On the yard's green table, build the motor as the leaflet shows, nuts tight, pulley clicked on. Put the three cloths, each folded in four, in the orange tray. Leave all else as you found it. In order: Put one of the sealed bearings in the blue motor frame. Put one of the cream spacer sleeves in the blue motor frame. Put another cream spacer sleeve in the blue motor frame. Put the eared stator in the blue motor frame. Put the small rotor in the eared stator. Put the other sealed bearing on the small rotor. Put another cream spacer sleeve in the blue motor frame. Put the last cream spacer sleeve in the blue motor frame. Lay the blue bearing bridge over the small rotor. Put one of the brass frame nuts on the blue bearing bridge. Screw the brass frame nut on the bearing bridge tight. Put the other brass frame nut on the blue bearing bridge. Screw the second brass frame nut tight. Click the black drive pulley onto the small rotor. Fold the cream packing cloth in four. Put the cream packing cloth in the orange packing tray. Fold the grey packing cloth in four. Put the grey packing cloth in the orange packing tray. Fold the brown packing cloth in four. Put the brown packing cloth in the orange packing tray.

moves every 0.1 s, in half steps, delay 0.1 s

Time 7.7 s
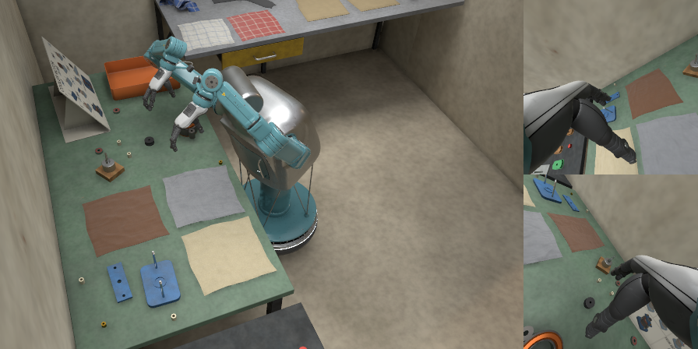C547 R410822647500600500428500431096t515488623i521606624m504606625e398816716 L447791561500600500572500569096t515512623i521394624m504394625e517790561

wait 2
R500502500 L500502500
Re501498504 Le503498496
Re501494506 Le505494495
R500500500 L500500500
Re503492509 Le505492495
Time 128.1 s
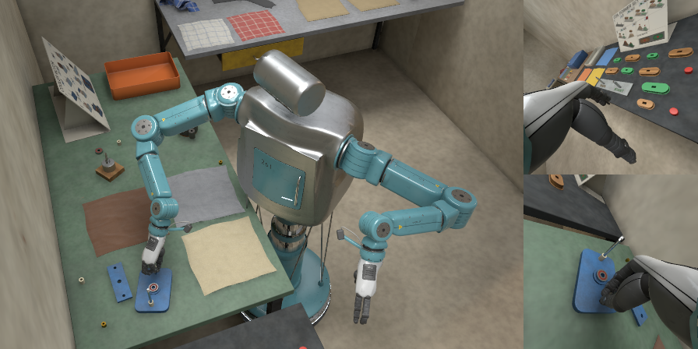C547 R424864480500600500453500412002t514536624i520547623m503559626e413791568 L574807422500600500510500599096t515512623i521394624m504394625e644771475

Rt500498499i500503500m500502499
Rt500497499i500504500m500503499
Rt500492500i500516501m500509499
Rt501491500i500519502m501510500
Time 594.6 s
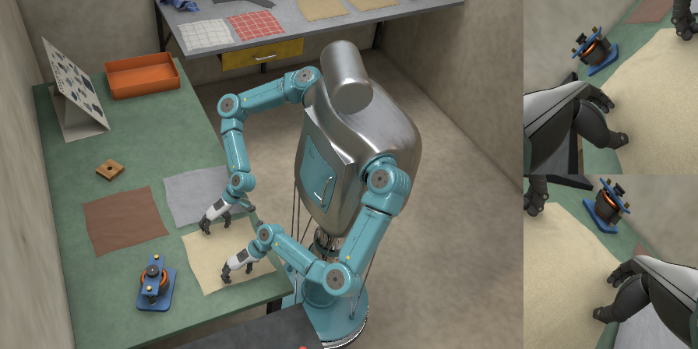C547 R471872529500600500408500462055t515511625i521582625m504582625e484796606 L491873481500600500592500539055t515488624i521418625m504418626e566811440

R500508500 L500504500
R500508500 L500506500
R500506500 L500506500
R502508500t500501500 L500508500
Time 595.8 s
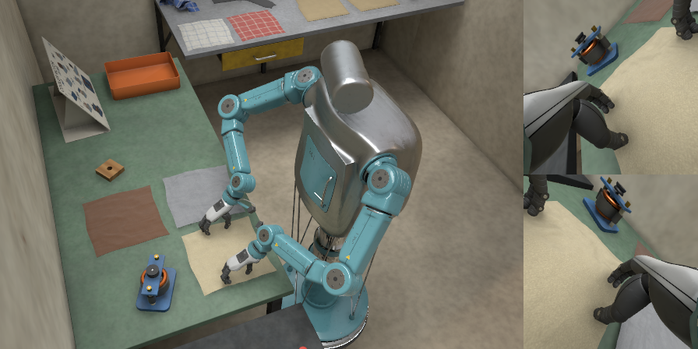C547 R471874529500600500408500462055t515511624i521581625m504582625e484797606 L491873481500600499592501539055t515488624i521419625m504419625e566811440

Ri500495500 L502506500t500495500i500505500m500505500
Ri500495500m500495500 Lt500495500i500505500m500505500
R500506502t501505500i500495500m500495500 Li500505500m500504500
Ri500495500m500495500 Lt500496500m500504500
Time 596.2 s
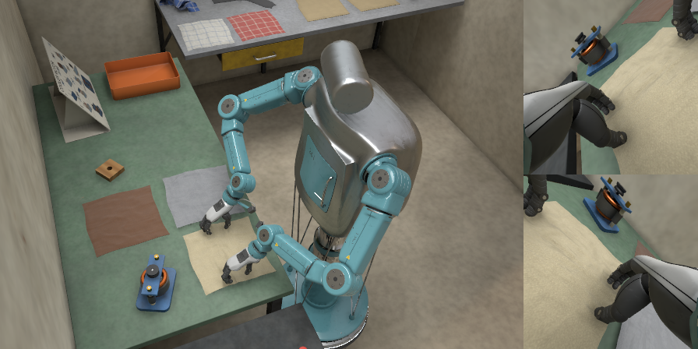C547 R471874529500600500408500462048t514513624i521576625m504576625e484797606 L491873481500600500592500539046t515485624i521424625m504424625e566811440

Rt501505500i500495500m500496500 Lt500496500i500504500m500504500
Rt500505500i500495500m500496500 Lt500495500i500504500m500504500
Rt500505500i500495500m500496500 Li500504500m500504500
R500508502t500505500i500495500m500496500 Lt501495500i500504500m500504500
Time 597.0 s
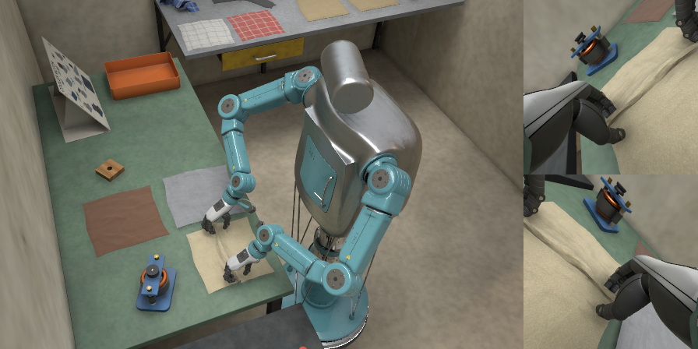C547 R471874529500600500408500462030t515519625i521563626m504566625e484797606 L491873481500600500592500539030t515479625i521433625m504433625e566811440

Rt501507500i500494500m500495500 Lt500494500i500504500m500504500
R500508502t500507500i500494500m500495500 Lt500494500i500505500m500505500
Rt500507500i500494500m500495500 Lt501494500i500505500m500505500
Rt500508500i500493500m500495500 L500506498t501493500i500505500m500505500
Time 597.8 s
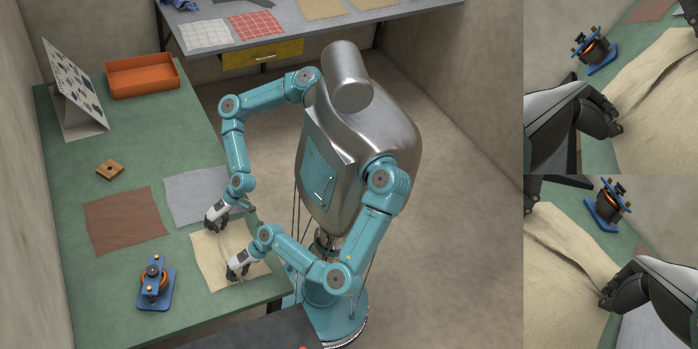C547 R472873529500600500408500462005t515531625i521547625m504554625e484797606 L492873481500600500592500538012t515470625i521443626m504443626e566811440

Rm500496500 Li500507499m500506499
R498508502m500495500 L502506500i500507499m500506500
Rt501512497i499495498m500498498 Li500507499m500506500
Rt503531488i498483491m500493495 Lt501497500i500502500m500501500
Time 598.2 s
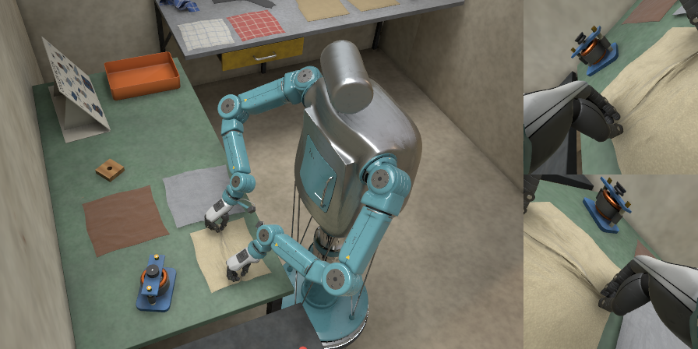C547 R471874529500600500408500462001t515531624i521545624m504548625e484797606 L491873481500600500592500539005t515471624i521450625m504451626e566811440

Rt506546475i496473482m501488491 Lt502478493i498513494m500505496
R500506502t507548471i496469479m501487492 L500506500t505461482i497524487m501511493
L500506498t507453471i497531480m502516490
R500506502t507547471i495469479m501488493 L500506498
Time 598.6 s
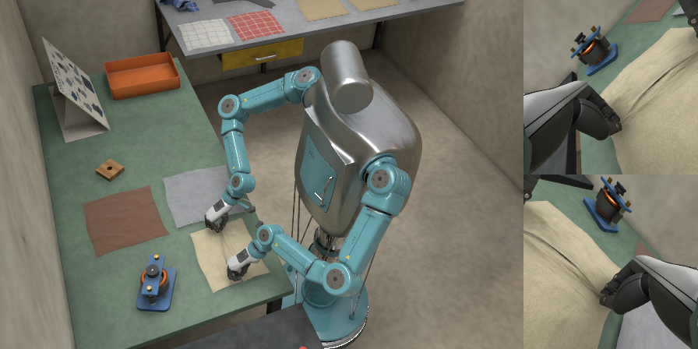C547 R471874529500600500408500462000t515534624i521546624m505546623e484797606 L491873481500600500592500539000t515465624i520454624m504453624e566811440

Rm501487492 Lt507454472i497531480m502515491
R500508502t507548471 Lt507454471i496530479m502515491
Lt507454471m502516491
Rm501486492 L500508498i496527481
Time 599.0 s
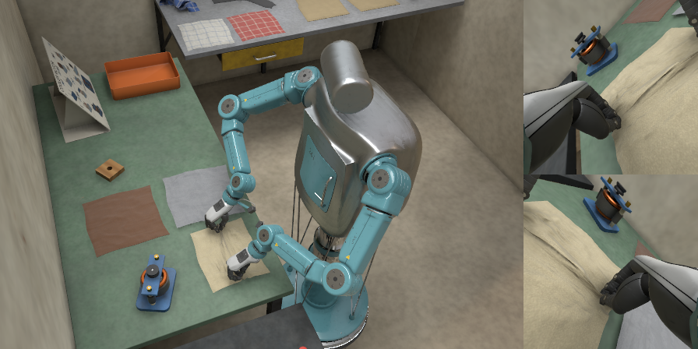C547 R471874529500600500408500462000t515535624i521547624m504546623e484797606 L491873481500600500592500539000t515463623i521457623m504454624e566811440

hold
R500506502t507548470 L502506500t507454471
hold
hold
Lm502516490
R500508500
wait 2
R500502502 L500502498
R500498502 L500498498
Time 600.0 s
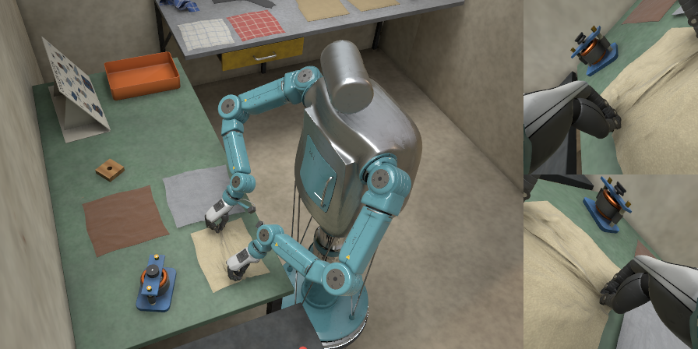C547 R471874529500600500408500462000t515535624i521547624m505545623e484797606 L491873481500600500592500539000t515462623i521456623m504454624e566811440

R500492502 L500492498
R500484500 L500486500
R500480500 L500480500
R500480500 L500478500
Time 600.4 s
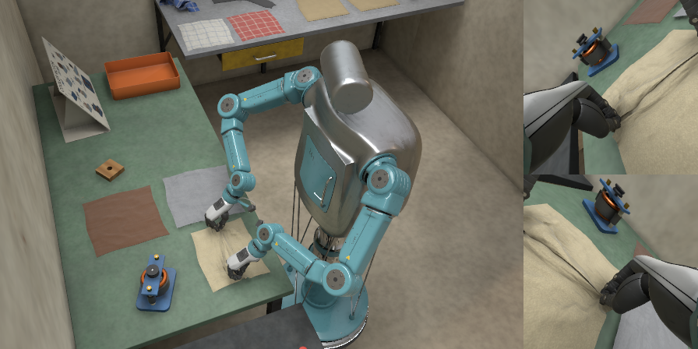C547 R471871529500600500408500462000t515535624i521547624m505545623e484796607 L491871481500600500592500539000t515461623i521456623m504454625e566810440

R500478500 L500478500
R500476500 L500476500
R500474500 L500474500
R500472500 L500474500
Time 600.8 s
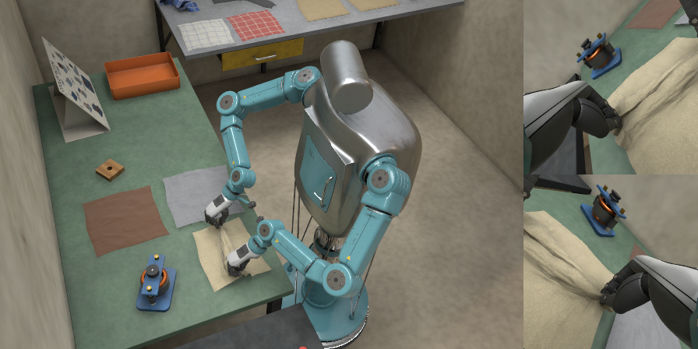C547 R471866529500600500408500462000t515535624i521547624m505545623e483794608 L491865481500600500592500539000t515461623i521456623m504454625e566809438

R500472500e491480503 L500472500
R500476500 L500474500
R500486500 L500486500
hold
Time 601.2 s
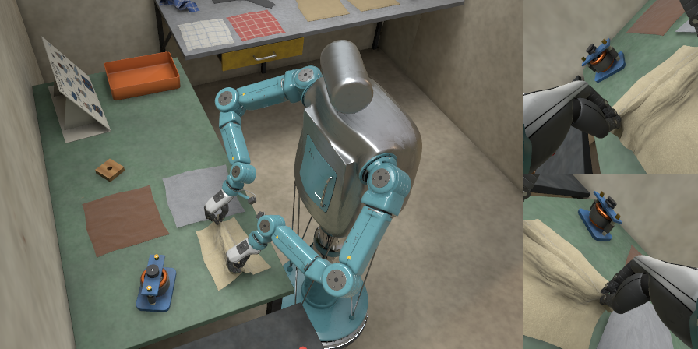C547 R471861529500600500408500462000t515535624i521547624m505545623e481791608 L491860481500600500592500539000t515461623i521456623m504454625e565808437

L500500500
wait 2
R498496500 L500496500
R496490499 L498490500
R496482499m501486491 L496484497
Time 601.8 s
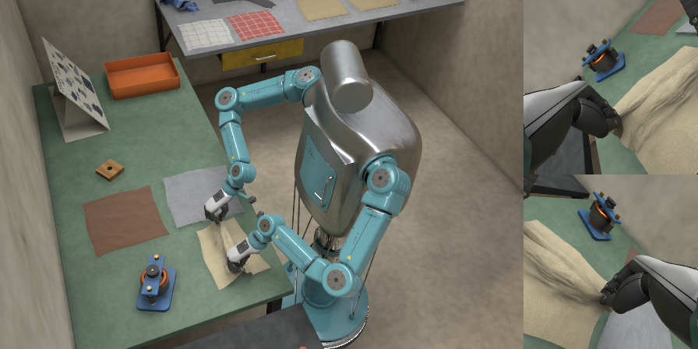C547 R471860529500600500408500462000t515535624i521547625m505545623e481791609 L491860481500600500592500539000t515461623i521456623m504454625e565807437

R496478497 L494478497
R494472497 L492472497e489484492
R490468496 L490468496
R486462496 L489464494
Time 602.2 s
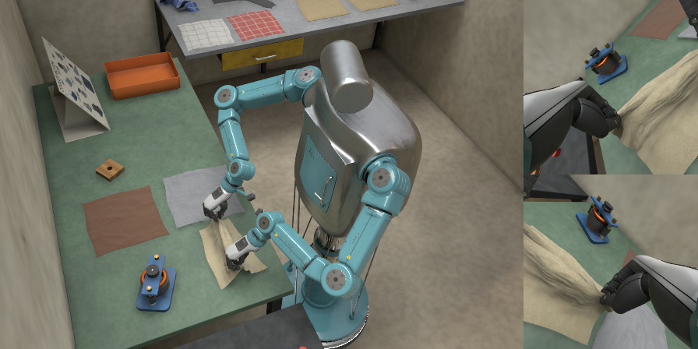C547 R470856529500600500408500462000t515535624i521547625m504545623e480789609 L490856481500600500592500538000t515461623i521456623m504454625e564805436

R485458496 L485458494
R479458493 L479458491
R473462490 L473462490
R470466487e489474492 L472468487
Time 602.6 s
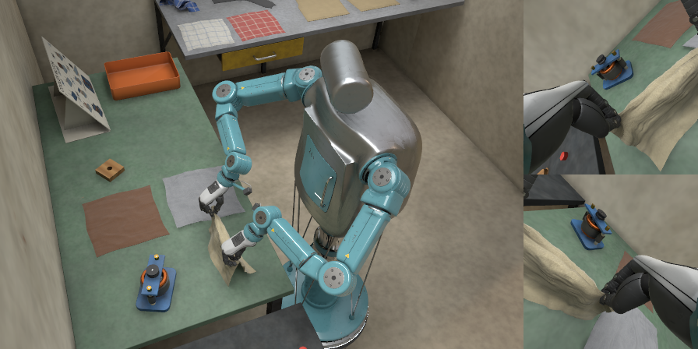C547 R466846528500600500408500462000t515535624i521547625m504545623e478784609 L486846479500600500592500539000t515461623i521456624m504454625e560801435

R468468487 L468470487
R464474486 L464474484
R460478484 L462478484
R458482483 L458482481
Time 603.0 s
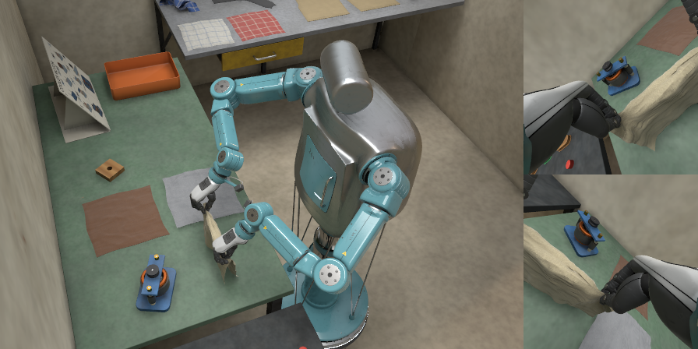C547 R459840525500600500408500462000t515535624i521547625m504545623e477780606 L479840476500600500592500539000t515461623i521456624m504454625e556798436

R458484483 L458484483e479480505
R464486486500498500500 L462486486t508456471
R468488487 L470488487
R473490490 L473490490
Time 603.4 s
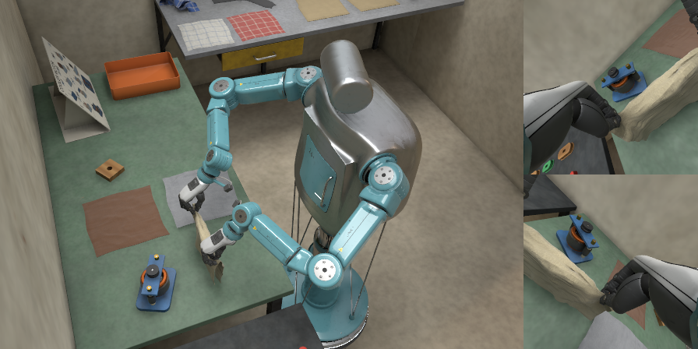C547 R450837521500600500408500461000t515535624i521547625m504545623e476777603 L471837472500600500592500539000t515460623i521455624m504453625e551794437

R477492490 L477492490
R483494493 L483494491t508458472
R488496496 L489496494
R494498499
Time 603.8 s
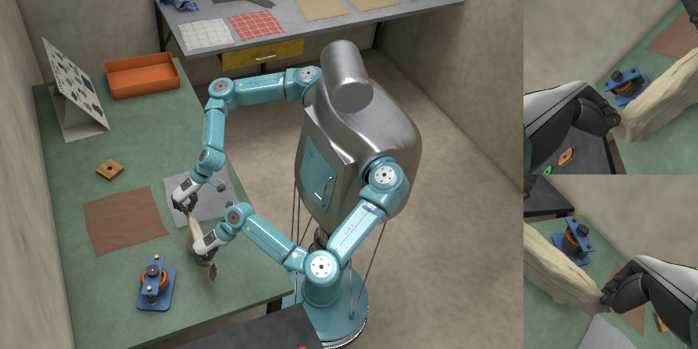C547 R446836519500600500408500461000t515535624i521547625m504545623e476777602 L467836471500600500592500539000t515458622i521454624m504453626e550793438

hold
L500500500
R500500500
hold
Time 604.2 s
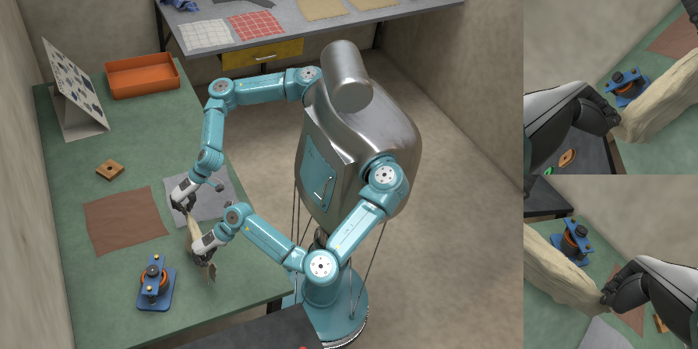C547 R446835519500600500408500461000t515535624i521547625m504545623e476777602 L466835470500600500592500539000t514457622i521454624m504453626e549793438

hold
hold
hold
hold
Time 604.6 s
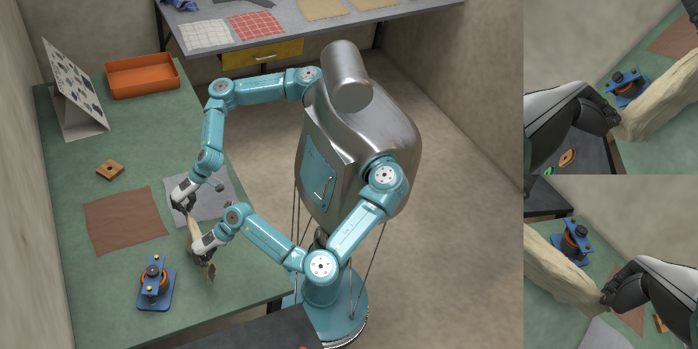C547 R446835519500600500408500461000t515535624i521547625m504545623e476777602 L466835470500600500592500539000t514457622i521454624m504453626e549793438

hold
hold
hold
hold
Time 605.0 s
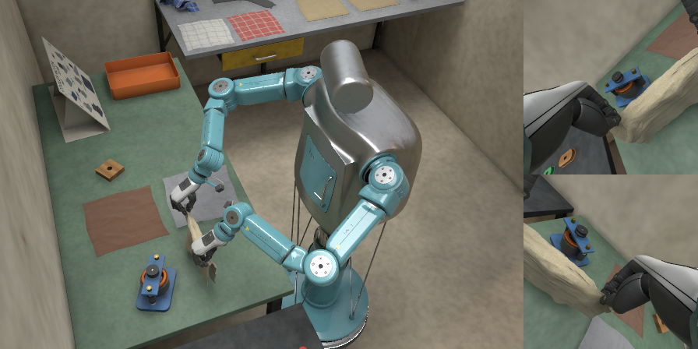C547 R446835519500600500408500461000t515535624i521547625m504545623e476777602 L466835470500600500592500539000t514457622i521454624m504453626e549793438

hold
hold
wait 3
R500504500 L502504500
R502510502 L502510500
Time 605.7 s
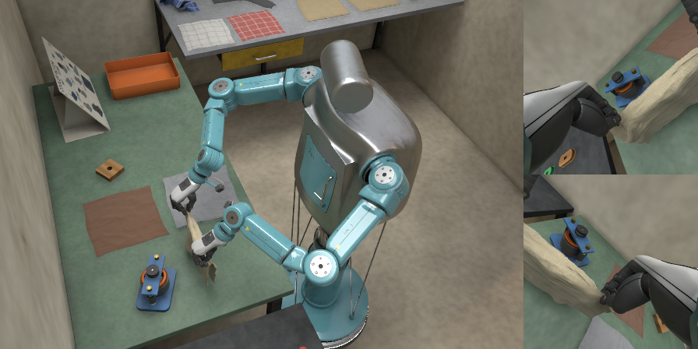C547 R446836519500600500408500461000t516535624i521547625m504545623e476777602 L466835470500600500592500539000t514457622i521454624m504453626e550793438

R504516503 L504516501
R506520503e500504500 L506520503
R510524504 L510524504
R514528504 L511530506i495531479
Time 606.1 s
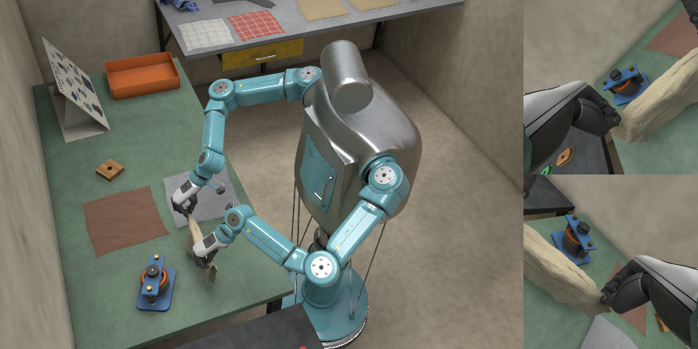C547 R447839520500600500408500461000t516535624i521547625m504545623e476778602 L467839471500600500592500539000t514457622i521454624m504453626e550795438

R517532509 L517534507
R523536510 L523536510
R527534510 L527534510
R529534511 L527532510e517512497
